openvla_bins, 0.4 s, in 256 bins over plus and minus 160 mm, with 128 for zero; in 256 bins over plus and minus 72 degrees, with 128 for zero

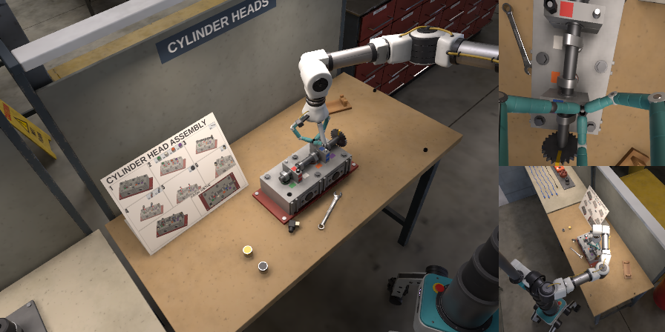R 227 -69 1364, 10 66 74, -29 -70 66, 8, tips 0 -9 167, 10 5 166, -9 6 166. Base. Camera 1952, -10 -66 -75

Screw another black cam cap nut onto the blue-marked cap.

128 127 128 137 186 194 0 128 128 128 128 128 128 128 128 128 128 128 128
